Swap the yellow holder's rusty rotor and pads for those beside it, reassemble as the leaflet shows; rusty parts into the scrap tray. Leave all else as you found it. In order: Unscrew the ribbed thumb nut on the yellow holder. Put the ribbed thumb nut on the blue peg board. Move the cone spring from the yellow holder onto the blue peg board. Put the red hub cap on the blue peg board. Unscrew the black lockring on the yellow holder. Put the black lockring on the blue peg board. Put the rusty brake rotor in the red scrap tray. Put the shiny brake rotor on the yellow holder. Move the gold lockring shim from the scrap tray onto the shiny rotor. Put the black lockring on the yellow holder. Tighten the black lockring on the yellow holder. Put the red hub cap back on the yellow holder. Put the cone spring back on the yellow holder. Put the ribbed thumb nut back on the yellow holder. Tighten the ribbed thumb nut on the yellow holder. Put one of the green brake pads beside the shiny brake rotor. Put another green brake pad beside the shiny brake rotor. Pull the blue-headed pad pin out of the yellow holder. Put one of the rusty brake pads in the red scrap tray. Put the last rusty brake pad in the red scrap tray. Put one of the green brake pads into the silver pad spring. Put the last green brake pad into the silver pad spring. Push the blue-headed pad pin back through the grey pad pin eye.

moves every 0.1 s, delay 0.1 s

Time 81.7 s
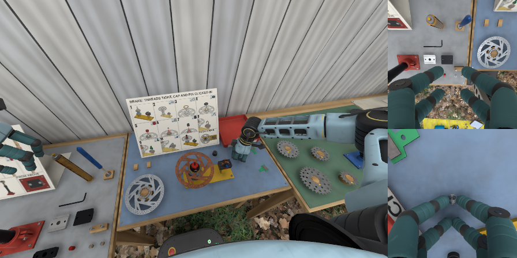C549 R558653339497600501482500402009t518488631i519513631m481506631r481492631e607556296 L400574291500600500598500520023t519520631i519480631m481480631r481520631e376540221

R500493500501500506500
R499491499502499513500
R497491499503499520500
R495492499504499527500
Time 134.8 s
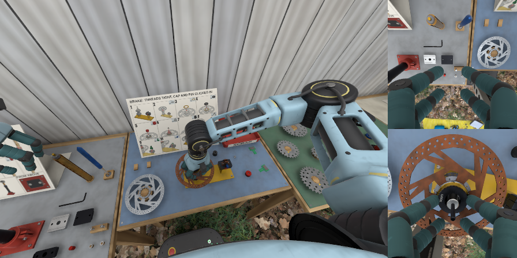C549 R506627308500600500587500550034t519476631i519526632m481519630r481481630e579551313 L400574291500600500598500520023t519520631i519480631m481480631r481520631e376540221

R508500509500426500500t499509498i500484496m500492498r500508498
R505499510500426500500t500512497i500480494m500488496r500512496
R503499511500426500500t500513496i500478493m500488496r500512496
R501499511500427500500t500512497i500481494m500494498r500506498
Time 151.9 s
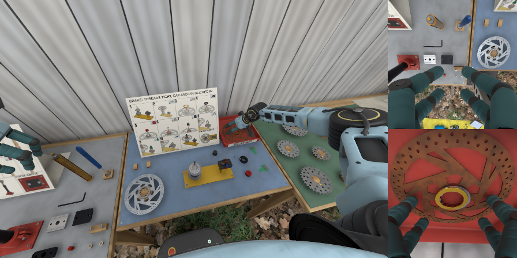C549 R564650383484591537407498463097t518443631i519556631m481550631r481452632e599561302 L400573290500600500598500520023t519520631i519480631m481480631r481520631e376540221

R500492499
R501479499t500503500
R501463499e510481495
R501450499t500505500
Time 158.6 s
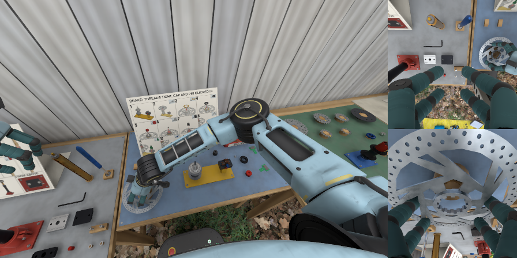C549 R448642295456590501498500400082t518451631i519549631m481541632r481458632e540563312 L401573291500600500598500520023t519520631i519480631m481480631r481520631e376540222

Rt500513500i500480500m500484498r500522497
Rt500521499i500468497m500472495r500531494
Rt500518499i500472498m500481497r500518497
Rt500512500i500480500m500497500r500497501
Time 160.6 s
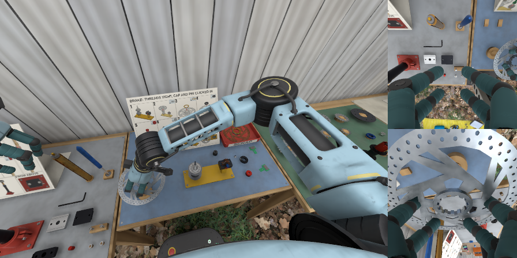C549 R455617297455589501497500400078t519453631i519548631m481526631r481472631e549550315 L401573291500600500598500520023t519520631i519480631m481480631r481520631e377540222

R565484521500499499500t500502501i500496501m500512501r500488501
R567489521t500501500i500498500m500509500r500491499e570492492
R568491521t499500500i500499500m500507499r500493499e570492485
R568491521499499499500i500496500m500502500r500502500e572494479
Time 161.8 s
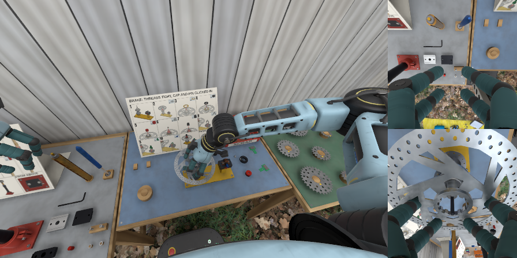C549 R500621312455589500499499400078t519454631i519548631m481525630r481475630e597550304 L400573291500600500598500520023t519520631i519480631m481480631r481520631e376539221

Rt500507500i500489500r500490501
Rt500506500i500491500m500507500r500490501
Rt500506500i500492500m500506500r500490500
Rt500505500r500493500
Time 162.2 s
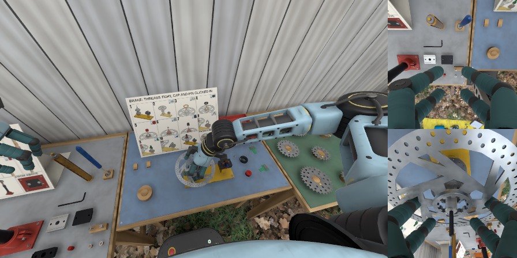C549 R500625312455589500499499400079t519453631i519549631m481535631r481465631e597552304 L400573291500600500598500520023t519520631i519480631m481480631r481520631e376540221

Ri500493500m500504500r500495500
R500501500t500504500e499499501
R500503500501501501500m500502500r500497500e499498501
R500505501501501502500i500494501
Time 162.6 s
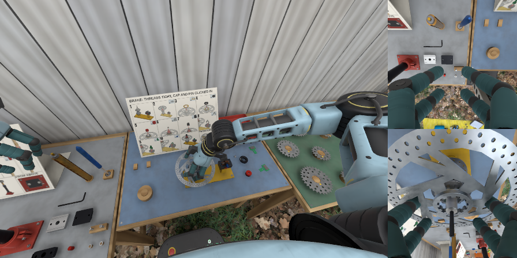C549 R500626312455590500499499400080t519453631i519549630m481539631r481460631e597553305 L400573291500600500598500520023t519520631i519480631m481480631r481520631e376540221

R500506501
R500505501m500501500
R501505500
R501505499
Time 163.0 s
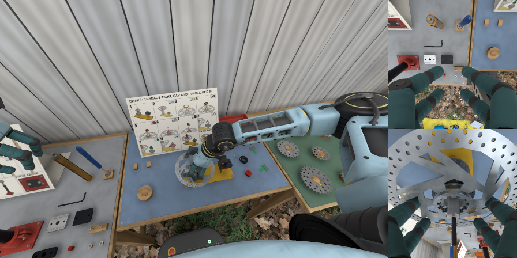C549 R499628313454589501498500400080t519453631i519549631m481540631r481459631e597553305 L400573291500600500598500520023t519520631i519480631m481480631r481520631e376540221

R501505499r500499500
hold
hold
R501500499m500501500
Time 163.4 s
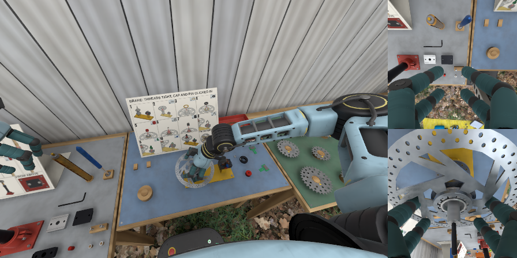C549 R499629313454589501498500400080t519453631i519549631m481540631r481459631e596554305 L400573291500600500598500520023t519520631i519480631m481480631r481520631e376540221

hold
hold
R501500499500498501500t500502500i500497500
R501500499500496501500t500501500i500501500m500499500
R501500499500494501500t500498500i500502500m500502500r500498500
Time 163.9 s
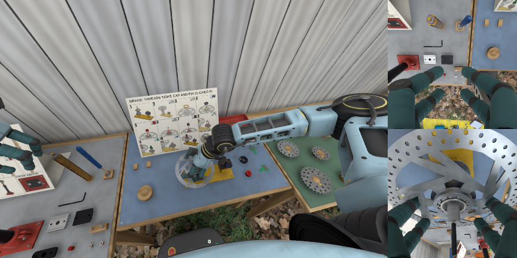C549 R500630313454589500499500400081t519453630i519549631m481540631r481458631e596554305 L400573291500600500598500520023t519520631i519480631m481480631r481520631e376540221

R501500498500494500500t500495500i500504500m500504500r500495500
R500500498500493500500t500489500i500510500m500515500r500486500
R501499499500494500500t500489500i500510500r500488500
R502498499500495500500t499491500i500505500r500490500
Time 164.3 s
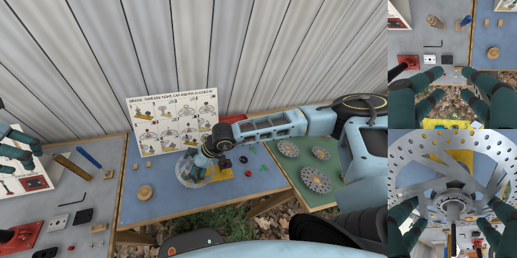C549 R499630312454589497506500400094t519446631i519555631m481547631r481451631e596554305 L400573291500600500598500520023t519520631i519480631m481480631r481520631e376540221

R503495499t499499500i500500501r500496500
R502492499i500498500
R502487500t500503501i500495501m500496501r500504501
R501476499t500509502i500486502m500486502r500514502
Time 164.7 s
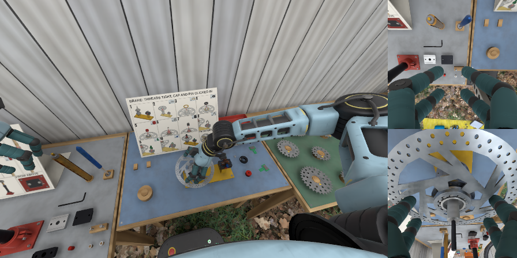C549 R500628312454589496509500400099t518443631i519558631m481555631r481445631e597553305 L400573291500600500598500520023t519520631i519480631m481480631r481520631e376540221

R501465499t500515502i500477502m500477501r500523501
R500456499t500502500i500497500m500499500r500502500
R500455499t500495498i500507498m500511498r500490498e504481496
R500466499i500513498
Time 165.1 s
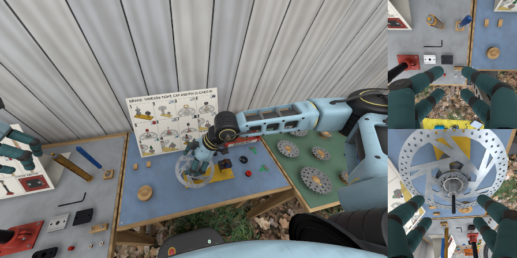C549 R500617312454589496509500400076t518452633i519544633m481542633r481458633e599550303 L400573291500600500598500520023t519520631i519480631m481480631r481520631e376540221

Rt500495499m500510499
hold
R501498499r500498500
hold
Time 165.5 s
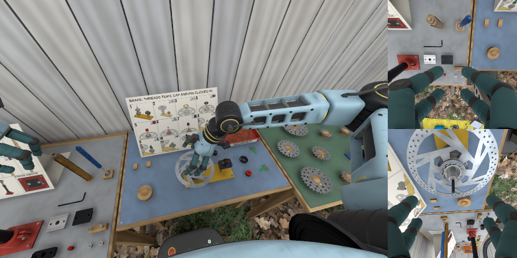C549 R500610312454589496509500400094t518445631i519555631m481555631r481446631e599545303 L400572291500600500598500520023t519520631i519480631m481480631r481520631e376539221

hold
Ri500501500r500499500
Rt500497500i500504500m500503500r500497500
Rt500493500i500507500m500507500r500493500
Rt500491500i500510500m500510500r500490500
Rt500492500i500508500
Rr500495500
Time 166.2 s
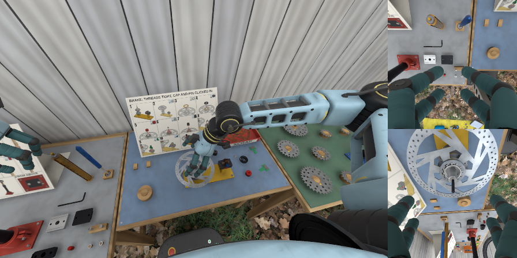C549 R500610312454589496509500400107t518438631i519561631m481561631r481439631e599545302 L400572291500600500598500520023t519520631i519480631m481480631r481520631e376539221

Rm500502500
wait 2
R505492503501499499500t500512500i500488500m500488500r500512500
R509487508501497498500
R516491515502494497500t500511500i500489500r500512500
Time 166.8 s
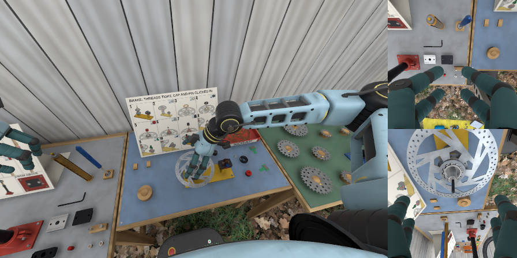C549 R500610312454589496510500400112t518436631i519564631m481564632r481436631e600545302 L400572291500600500598500520023t519520631i519480631m481480631r481520631e376539221

R521499521502492496500t500511499i500490499m500490499r500511499
R525507525503491495500t500511499i500489500m500489500r500511499
R526510526503490495500t500511495i500489497m500489497r500511495
R527511526503490495500t500514486i500489490m500489490r500513487
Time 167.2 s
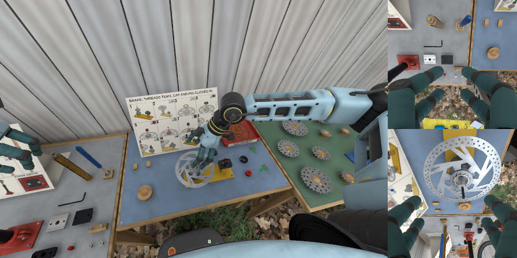C549 R506608318458590494517502401082t518452631i519550631m481550631r481451631e602545301 L400572291500600500598500520023t519520631i519480631m481480631r481520631e376539222

R527512526503490495500t500516483i500486485m500486485r500517483
R527512526503490495500t500514485i500485483m500485483r500514484
R527512526504490494500t500510490i500487487m500487487r500511489
R526512526504490494500t500509494i500491490m500490490r500509492
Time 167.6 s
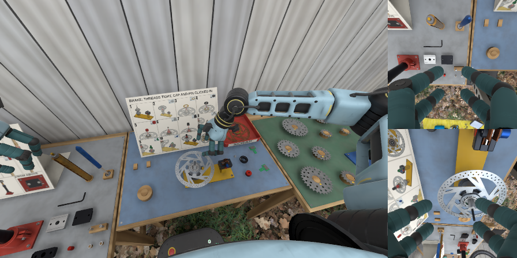C549 R515612327463593492528503404048t519470615i519534619m481534619r481469617e603547300 L400572291500600500598500520023t519520631i519480631m481480631r481520631e376539221

R526512526504490494500t500509497i500492494m500491494r500508496e499499501
R526512526503490494500t500509499i500492497m500492497r500509498
R526511526503490495500i500490498m500491498r500506499
R527511526503491494500i500494500m500494500r500506500
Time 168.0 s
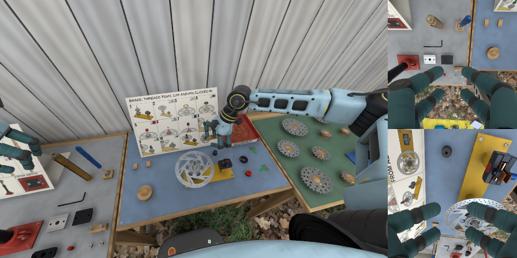C549 R523616336470595492539505408027t519481609i519523610m481523610r481478610e603547300 L400572291500600500598500520023t519520631i519480631m481480631r481520631e376539221

R527511526504491494500i500499499m500499499r500501499
R527511526504490494500t500503498i500497498m500497498r500504498
R526512526504490495500t500500499i500498500m500498500r500501500
R526512526504490495500
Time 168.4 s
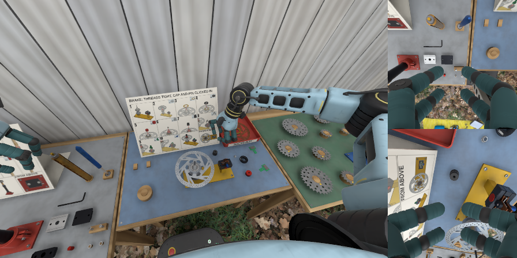C549 R532620344477597492549505413018t518484609i519518609m481518609r481483609e602548301 L400572291500600500598500520023t519520631i519480631m481480631r481520631e376539221

R526512526504490495500t500499501m500499501r500500501
R527511526504490494500
R527511526504490494500
R526511526504490494500
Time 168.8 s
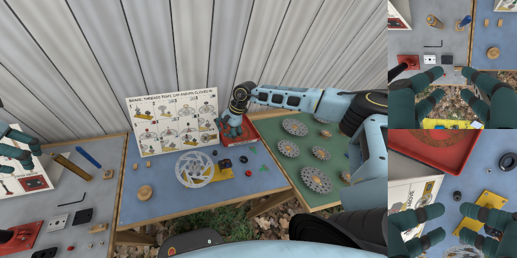C549 R540624353483598493559505420016t518484609i519516609m481516609r481484609e600550302 L400572290500600500598500520023t519520631i519480631m481480631r481520631e376539221

R526512526504491494500
R526512526504491495500
R526511526504490495500
R527511526504490495500
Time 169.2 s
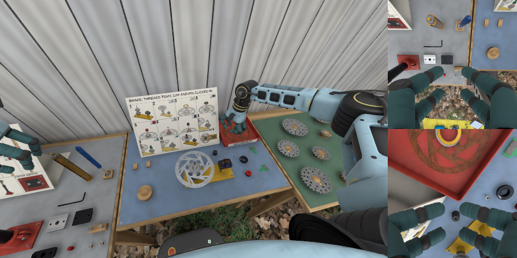C549 R549628361490599495568503427016t518484609i519516609m481516609r481484609e597551304 L400572290500600500598500520023t519520631i519480631m481480631r481520631e376539221

R526511526504490494500
R526512526504490494500
R525514524503491494500
R520518519503493496500
